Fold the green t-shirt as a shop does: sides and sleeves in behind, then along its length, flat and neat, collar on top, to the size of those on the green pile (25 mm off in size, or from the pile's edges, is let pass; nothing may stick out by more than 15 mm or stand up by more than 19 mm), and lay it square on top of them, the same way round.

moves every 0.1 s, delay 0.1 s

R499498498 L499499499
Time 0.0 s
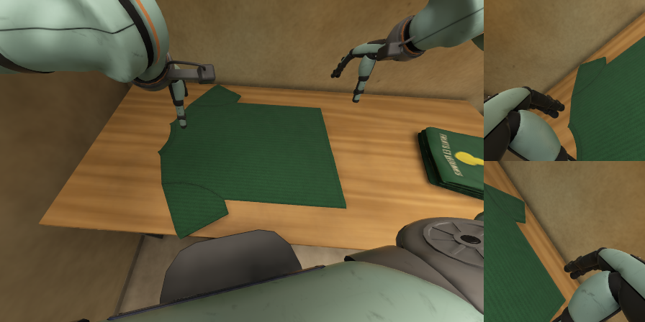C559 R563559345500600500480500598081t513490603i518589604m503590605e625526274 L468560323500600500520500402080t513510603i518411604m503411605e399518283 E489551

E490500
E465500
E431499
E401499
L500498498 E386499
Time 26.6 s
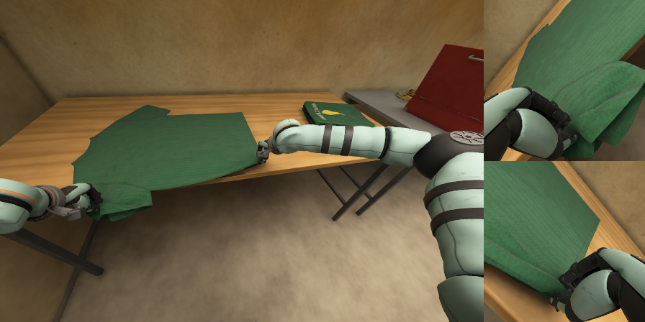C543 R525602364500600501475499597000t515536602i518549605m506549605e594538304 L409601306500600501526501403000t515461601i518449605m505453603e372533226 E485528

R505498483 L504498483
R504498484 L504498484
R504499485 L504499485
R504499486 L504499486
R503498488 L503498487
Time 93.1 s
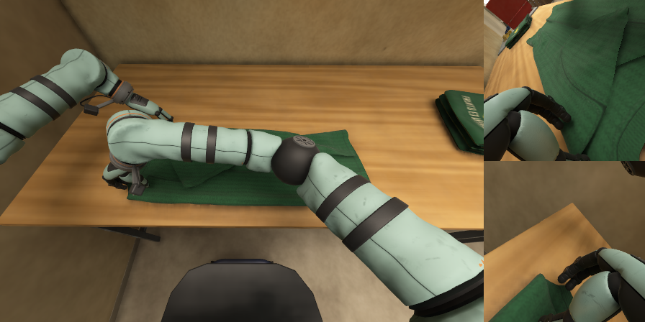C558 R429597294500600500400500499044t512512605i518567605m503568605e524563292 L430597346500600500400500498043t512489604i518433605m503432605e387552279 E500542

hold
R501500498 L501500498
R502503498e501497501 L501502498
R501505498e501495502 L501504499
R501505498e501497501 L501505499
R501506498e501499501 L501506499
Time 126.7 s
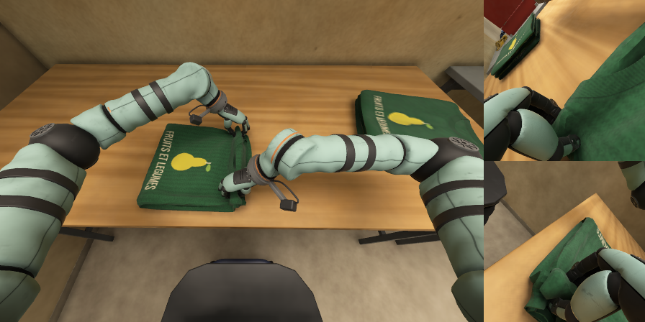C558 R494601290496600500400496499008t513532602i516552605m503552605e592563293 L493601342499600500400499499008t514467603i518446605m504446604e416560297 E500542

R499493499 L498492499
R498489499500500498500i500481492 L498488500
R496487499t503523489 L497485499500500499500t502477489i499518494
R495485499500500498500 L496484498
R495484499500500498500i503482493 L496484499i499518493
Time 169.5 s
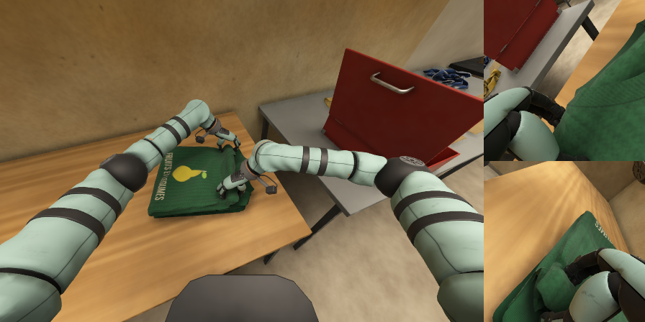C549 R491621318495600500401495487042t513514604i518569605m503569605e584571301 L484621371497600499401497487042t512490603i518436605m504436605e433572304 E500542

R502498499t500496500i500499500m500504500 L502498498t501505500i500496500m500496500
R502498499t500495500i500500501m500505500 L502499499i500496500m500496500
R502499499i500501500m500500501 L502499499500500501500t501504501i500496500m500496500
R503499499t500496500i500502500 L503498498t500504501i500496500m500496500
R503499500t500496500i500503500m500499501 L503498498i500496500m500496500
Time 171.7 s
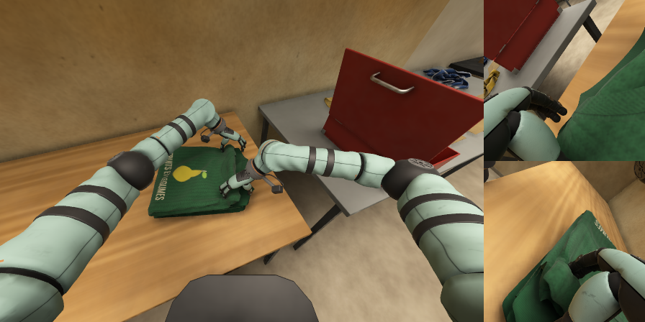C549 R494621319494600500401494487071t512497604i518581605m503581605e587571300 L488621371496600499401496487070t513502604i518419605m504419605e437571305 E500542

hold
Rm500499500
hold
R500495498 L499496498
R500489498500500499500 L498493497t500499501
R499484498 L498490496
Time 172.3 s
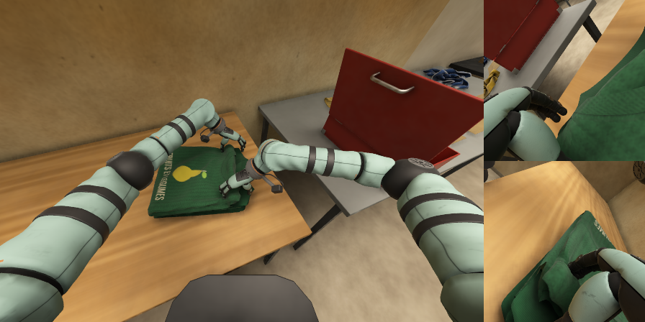C550 R494620319494600500401494487071t512497604i518581605m503581605e587570300 L488621371496600499401496487070t513502604i518419605m504419605e436571305 E500542

R499481498500500499500 L498487496
R501481498500500498500t500501500i500499500 L498486497500500499500t500501500
R502483499 L498485498500500498500
R505485501500500499500t500503500i500499500m500499500 L499485498t500499500i500501500m500501500
R510485504500500499500t500508501i500496501m500497500 L501485498501500499500t500493501i500505501m500503500e498491503
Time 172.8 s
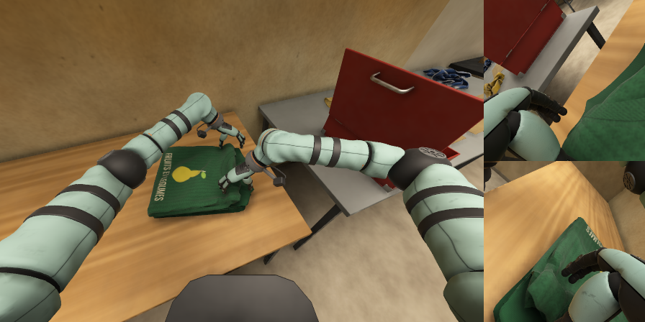C550 R495612319497600500401497487069t512498604i518580605m503581605e588564302 L487614370498600500401498487070t513502605i518419605m504419605e433570305 E500542

R514486506500500499500t500503500i500498500m500499500 L503485499t500499500i500501500m500501500
R517488509500500498500t500509500i500494500m500497500 L504486499500500499500t500492501i500506501m500503500
R519490511t500499500i500502500m500499500 L506487499t500502499i500499499
R521492512i500501500m500498500 L507488499t500499500i500501500
R520495511501500499500i500501500 L507489499500500499500t500492500i500505500m500504500
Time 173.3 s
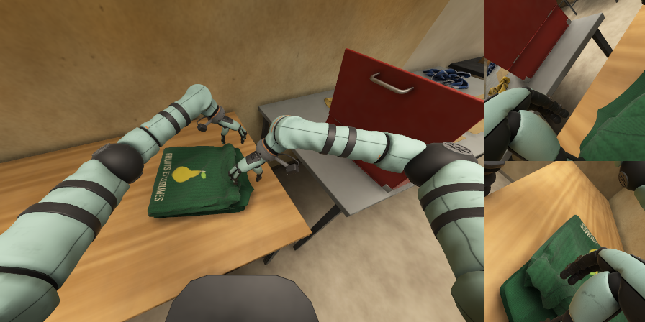C549 R504606324499600500401499487060t513505605i518577606m503578605e592559300 L489608371499600500401499487061t513497605i517423606m504423605e432566306 E500542

R518497510 L507490499t500501500i500499500m500501500
R513497507 L505493499t500492500i500506500m500504500
R505498502 Lt500504499i500498499m500499500
hold
R499499499
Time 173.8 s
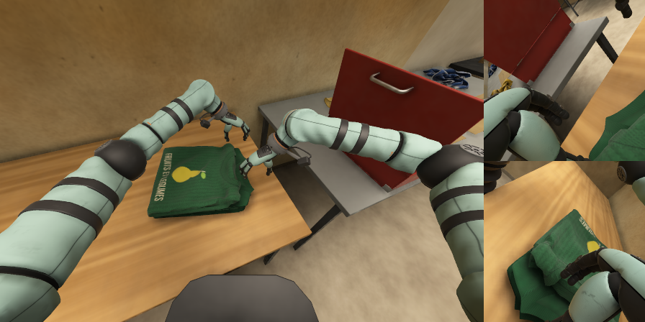C549 R510605328500600500401500487062t512502605i518577606m503577605e597558298 L492605371500600500401500487055t513494605i517426605m504425605e434564307 E500542

L499498498
R498499498t500499500i500501500 Lt500498500i500503500m500501500
R495499495500500501500t501507500i500496500m500497500 L499499498500500501500t500492500i500506500m500503500
R492499493500500502500t500501500i500499500m500498500 L499500498500500502500t500496500i500505500m500505500
R490499491499500502500t500503499i500497499m500495500 L499500498500500503500t500492500i500506500
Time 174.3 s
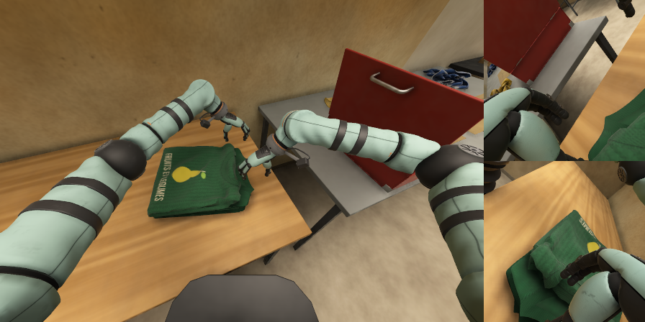C549 R509605327499600500401499487058t513504605i518575606m503576605e596558298 L492605371499600500401499487054t513493605i517428605m504426605e434564307 E500542

R490500491499500502500t500502499i500497499m500495500 L498500499500500503500t500499500i500502500m500502500
R490501491500500503500t500503500i500496500m500495500 L498501499500500503500m500502500
R489501491500500503500t500505500i500494500m500495500 L499502498500500503500t500493500i500506500m500504500
R489502491500500503500t500505500i500494500m500495500 L499503498500500503500t500499500i500502500m500502500
R490503492500500504500t500510500i500490500m500495500 L498504498500500503500t500496500i500505500m500507500
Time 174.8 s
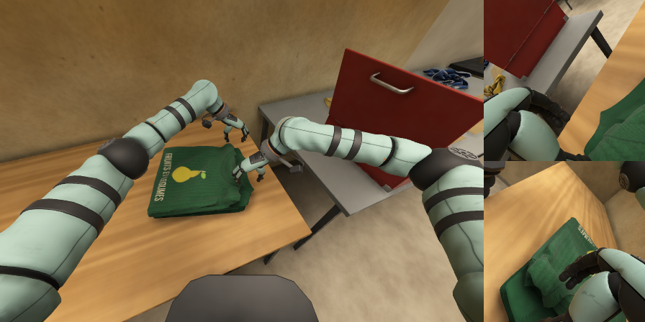C549 R503606323494600499401494487048t513509604i518569605m503569605e595561299 L491607371493600499401493487043t513488605i517433605m504431605e436563307 E500542

R491504492500500504500t500505500i500495500m500495500 L499504498499500504500t500496500i500505500m500505500
R492505493499500503500t500508500i500495500m500491500 L499504498499500504500t500490500i500510500m500510500
R494505494499500503500t500503500i500495500m500495500 L499505498500500503500i500504500m500505500
R495505495500500503500t500503500m500495500 L498505498500500502500t500496500i500504500m500505500
R495506495t500504500i500496500m500496500 L498506498t500498499m500501500
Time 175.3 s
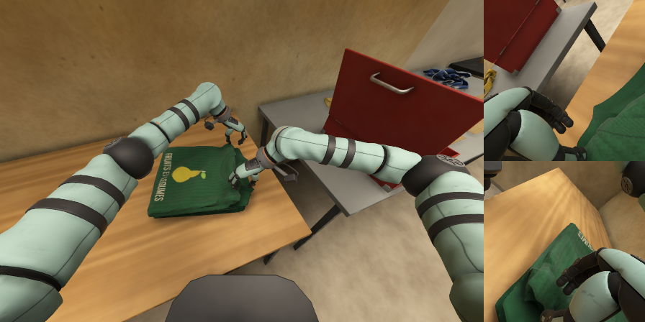C549 R499609320488599498402488487030t513517604i517560605m503560605e594565298 L491610371487599498402487487026t513479605i517441605m504440605e439563307 E500542

R496508496500500501500i500496500 L499506498t501491498i500507499m500504499
R497508497t500504500 L499506498t500498500i500501500m500502500
R498508498t500505499i500497499m500498499 L499506498t500494499i500503499m500503499
R498507498t501513497i500492498m500495499 L499506498t501487496i500509498m500506499
R498505498t500501500i500499500m500499500 L498504497t500499500i500501500m500501500
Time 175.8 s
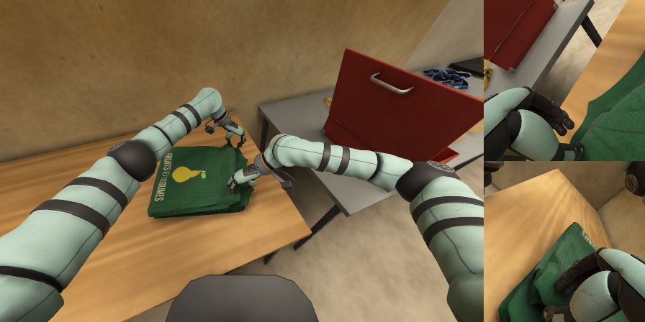C549 R497614318486599498402486487020t513523604i517555605m503556605e593569297 L490614371487599498402487487017t513474604i517445604m504443605e440565307 E500542

R497503498t500506499i500496500m500498500 L497501497t499506501i500497501
R495502498t499495502i500504502m500502501 L495500498
R494501498i500503501 L494501498
R494502499 L494502497
R494503499m500501500 L494503497
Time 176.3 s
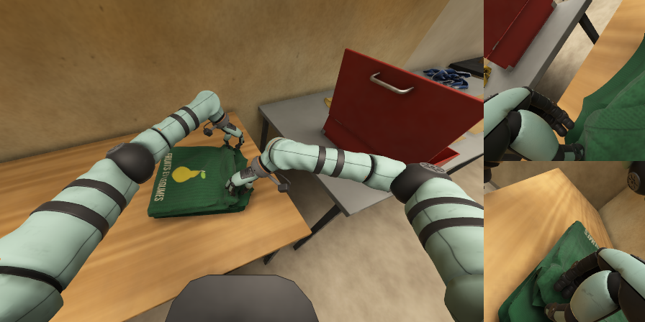C549 R495616318486599498402486487018t513525605i517554606m503555605e591571298 L488616371487599498402487487020t512477604i517444605m504444605e438566306 E500542

R494503498t500499500 L493503497
R493503497 L493502498
R493503498m500501500 L493503498
R494504498i500501500 L493504497
R494504498 L493504497
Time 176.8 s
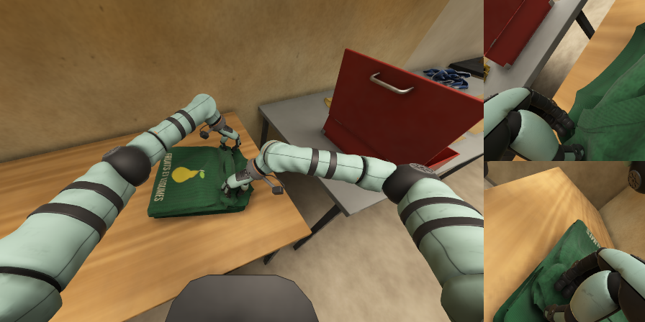C549 R492619318486599498402486487019t512523605i517555605m503555605e589573299 L485619370487599498402487487020t512477604i517444605m504444605e436568306 E500542

R494504499 L494503498t501501501
R495505499 L495504498
R495505498 L495504498
R496504498 L495504498
R497504498m500502501 L496504498
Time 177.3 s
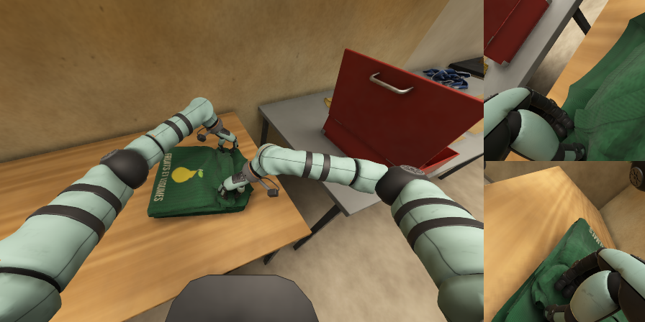C549 R489622317486599498402486487019t512523605i517555605m503555605e586575299 L482622370487599498402487487020t514477605i517444605m504444605e434570305 E500542

R497503499i501502500 L497502498t499501500
Lt499502500
hold
Lt498502500
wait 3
Lt499502500
hold
Ri499500500
hold
Lt499502501
R500499498500500497500 L499498498501500498500
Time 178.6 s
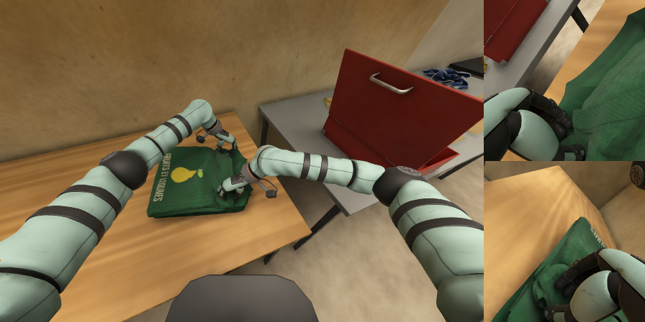C549 R488623317486599498402486487020t512523605i517556605m503556605e585576299 L481623370487599498402487487020t513477604i517444605m504444605e433571305 E500542

R499498498501500493500 L499498498501500494500
R498498499502500489500 L498498499501500489500
R498498499502500486500i501500501 L498498498502500486500
R498497499502500486500 L498497499502500486500
R499497499501500488500 L498497499501500487500t499501500
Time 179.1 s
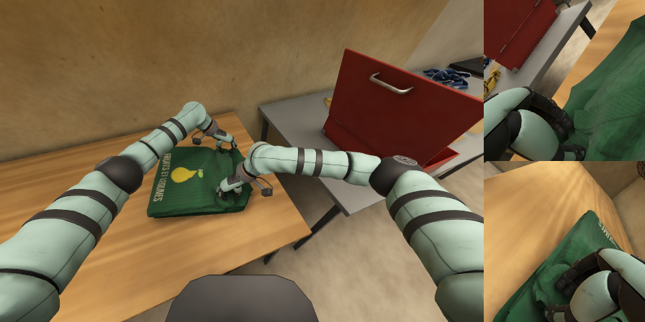C549 R489622317501600501401501487020t512523605i517556605m503556605e580570303 L482622370501600500401501487021t512478605i517444605m504444605e428574303 E500542

R501498499501500491500m500501501 L500499498501500491500
R503499499 L502499499501500496500
R504500499 L504499499
R505500500 L506499499t500501500
R506499500 L507499499
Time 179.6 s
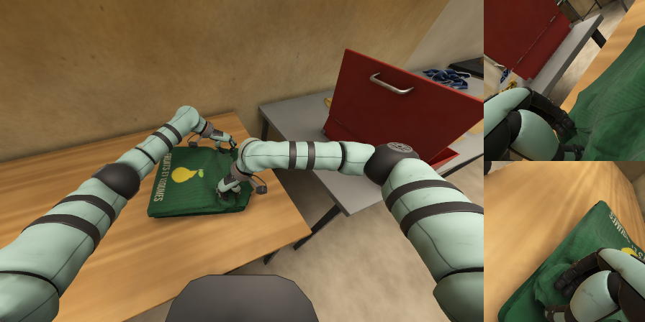C549 R490622317514599502402514487020t512523605i518556606m503556606e577565306 L483622370514599502402514487021t512478605i517444605m504444605e427577301 E500542

R507499500i500500499 L507499499
R507499500 L507499499
R507499500 L507499500
R507500500i499501500 L507499500t500500499
R507500500 L506498499t500499499
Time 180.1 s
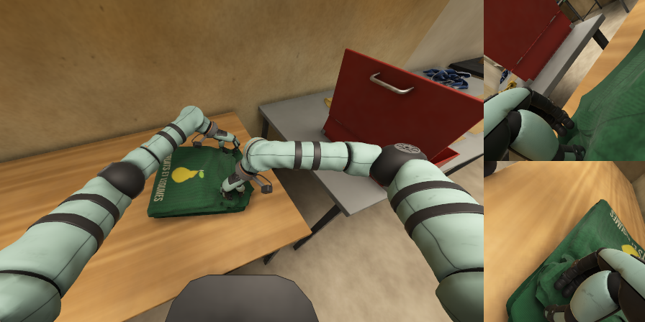C549 R493622318514599502402514487020t512523605i518555605m503556606e580564305 L486622371514599502402514487021t512478605i517444605m504444605e430577302 E500542

R506499499 L505498499
R505499499m500500499 L505498499t500499500
R503499499
Ri501500500 L502499498
hold
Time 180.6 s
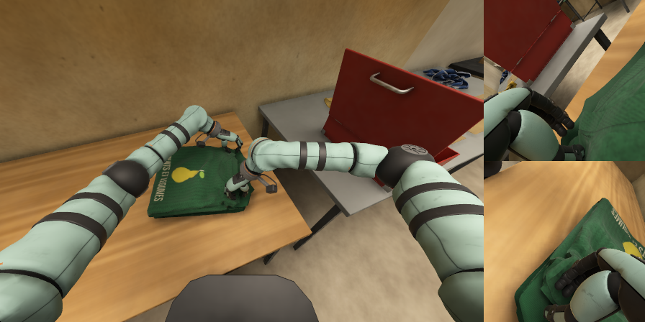C549 R496622318514599502402514487021t512523605i517556605m503557605e582564304 L489622371514599502402514487021t513478604i517444605m504444605e432576303 E500542

Rm500499500
hold
Lt500499500
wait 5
R501499499
Lt500499501
hold
hold
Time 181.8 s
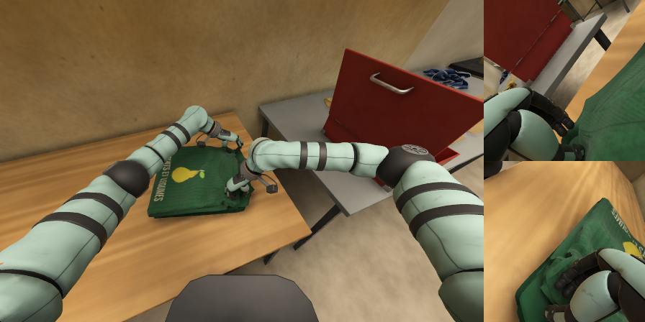C549 R496622318514599502402514487020t512523605i518556605m503556605e582564304 L489622371514599502402514487020t513477605i517444605m504444605e433576303 E500542

hold
hold
Lt500500499
hold
Lt500501499
hold
Rm500500501
hold
hold
hold
hold
Rm500500499
hold
hold
hold
Lt501499501
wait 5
Lt500500499
hold
hold
Lt499500500
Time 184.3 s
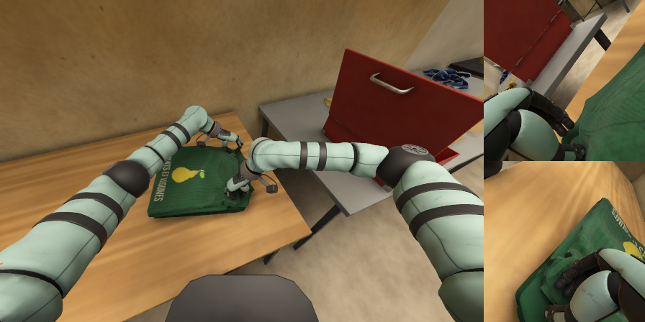C549 R496622318514599502402514487020t512523605i518556605m503556605e582564304 L489622371514599502402514487020t513477604i517444605m504444605e433576303 E500542

hold
hold
Rm501500501
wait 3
Rm499500500
hold
Rm499500499
hold
hold
R501499499 L501498499t501500500
R503499500 L503498499
R504499500 L504499498
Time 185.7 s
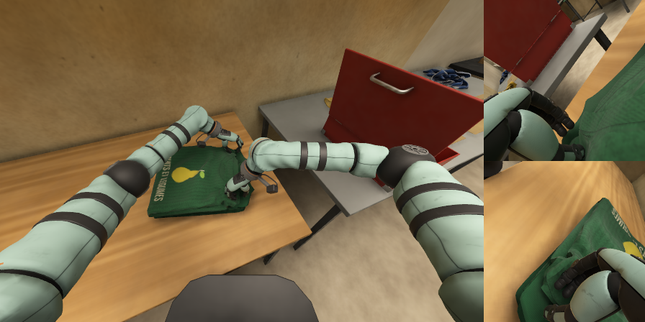C549 R497622318514599502402514487020t512523605i518556605m503556605e583564304 L490622371514599502402514487020t513477605i517444605m504444605e433576303 E500542

R505499499 L505499499
R505499499 L505498499
R505499500 L506498499
R506499500 L507499499
R506499500 L507499499t499500499
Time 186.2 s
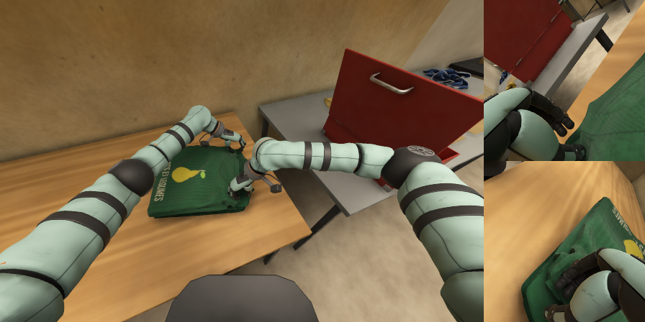C549 R499622319514599502402514487020t512523605i518556605m503556605e585564303 L493622371514599502402514487021t513477605i517444605m504444605e435576303 E500542

R506499500 L506498499
R506499499 L506498499
R506499499 L506499499t500499500
R506499500 L506498499
R505498500 L505498499
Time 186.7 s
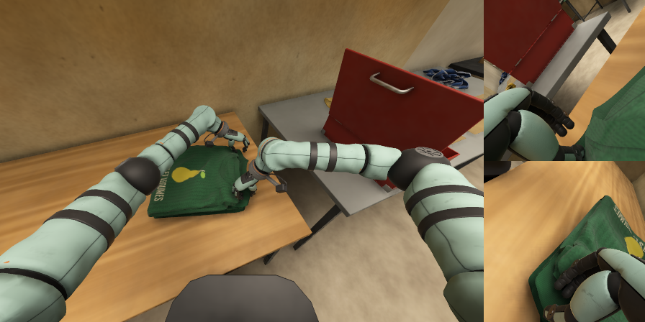C549 R503623319514599502402514487020t512523605i518556605m503556605e587564302 L496623372514599502402514487020t513477604i517444605m504444605e439574304 E500542

R504498499 L505498498
R504499499 L504498498
R503499500 L503498498
hold
hold
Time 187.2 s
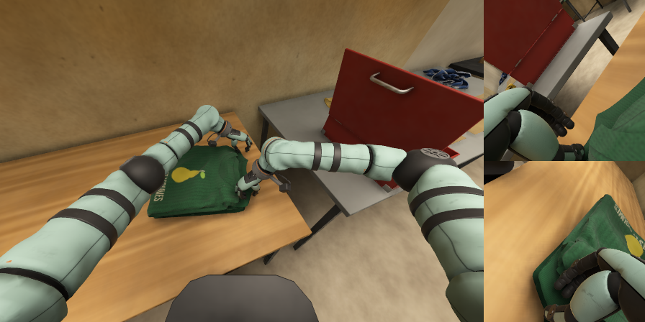C549 R505623319514599502402514487020t512523605i518556605m503556605e589564301 L499622372514599502402514487020t513477604i517444605m504444605e442574304 E500542

hold
R500495499i500499500m500499500 L499495498t500499500i500501500
R500492499500500501500t500501499i500498500 L499492498500500501500t501494499i500504499m500502500
R500491499499500502500t501505499 L499490498500500502500t500499500i500501500m499500500
R500491498499500502500t500502500m500498500 L500490497500500503500t501492498i500505499m500503499
R500490498500500503500t500503500i500498500m500499500 L500490497500500503500t500501501i500500501m500501501
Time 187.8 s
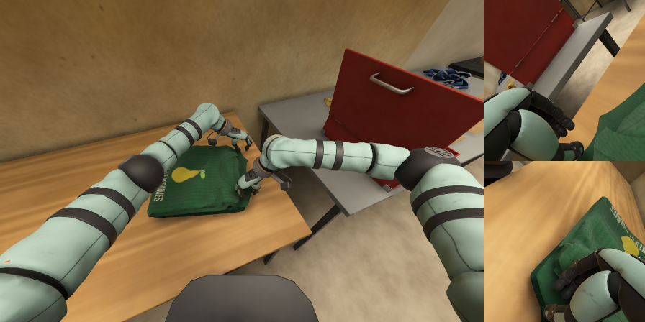C549 R505620319512599502402512487018t513525604i518555605m503555605e590563301 L498620372512599502402512487015t513474604i517447605m504445605e442573304 E500542

R500490499500500503500t501510497i499493498m500497499 L499490498500500502500t500497500i500502500m500501500
R499491499500500503500t500501500i500499500m500499500 L498490498499500502500t501490497i500507498m500504499
R498492499500500503500t501506498i500496499m500498499 L498491498499500503500t499500500i500501500m500501500
R496493499499500503500t499495502i500502501m500499501 L496491497500500503500t500497499i500503499m500502499
R493493498499500503500t499500500i500499500 L493492497500500503500t499506502i500497501m500500501
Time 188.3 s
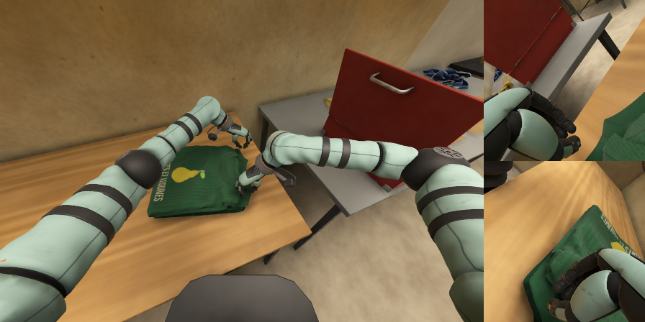C549 R504616319507600501401507487009t513530603i518551604m503553605e592562300 L498616372507600501401507487004t514467602i517452604m503448604e441570305 E500542

R490493497500500503500t499496501i500501501 L489493497500500503500t500502501i500499500e492494502
R488494497500500503500 L487493496500500503500t499504502i500498501
R487495498500500502500 L487495496499500503500
R488497498500500502500 L488498496
R488500497 L488500496500500501500
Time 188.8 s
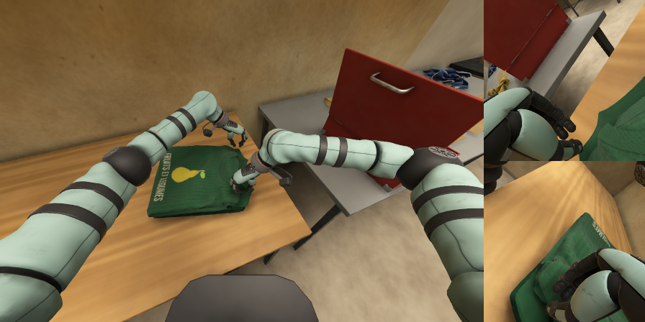C549 R499613319501600500401501487011t512528604i518551605m503552605e590563301 L493613371501600500401501487011t513472605i517449605m503448605e436568306 E500542

R488503497 L488501496
R489504497 L489503496
R491504498 L491505497
R494506498 L493506498
R496508498 L496507498
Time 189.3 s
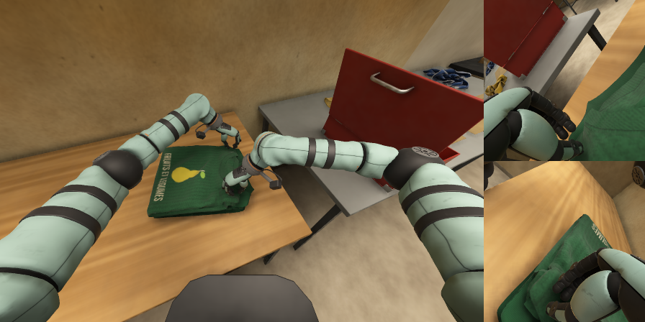C549 R493615318500600500401500487012t512527604i518551605m503552605e585565303 L487615370500600500401500487011t512473605i517449605m503448605e430570304 E500542

R497509499 L497508498
R497509499 L497509498
R497508498 L497508498
R497507498 L497507498
R497506499e496502501 L497506498
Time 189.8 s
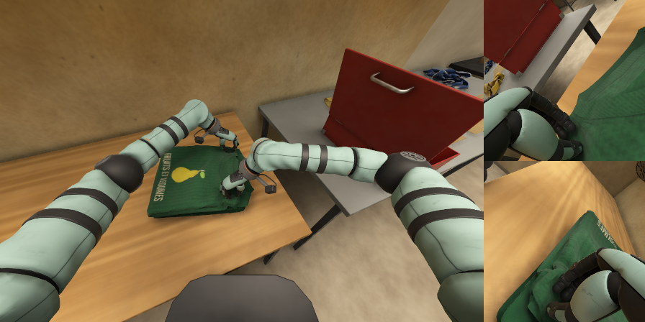C549 R491620317500600500401500487011t512527604i518551605m503552605e583568302 L485620370500600500401500487011t512473605i517449605m503448605e430573304 E500542

R497506499i500501500 L497505498t500500499
R498506499 L497505498
R498505498 L497505498t500502500
hold
R500501499
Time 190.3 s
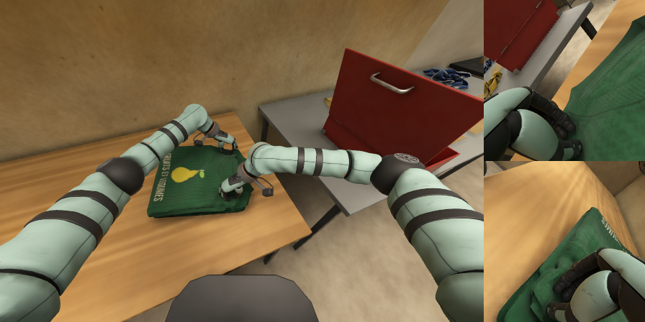C549 R490624317500600500401500487011t512527604i518551605m503551605e582570303 L483624370500600500401500487010t513471604i517449605m503448605e430574303 E500542

hold
Ri500502501 Lt500502500m500501500
Lt500502501
Li501500500
Lt499502501
Ri500502500m501502500
Rm501502500 Lt499502500
Rm501502501
hold
Rt501501500i501500500m500502501 Li499499501
Rt501506499i500496499m499499500 Lm500499500
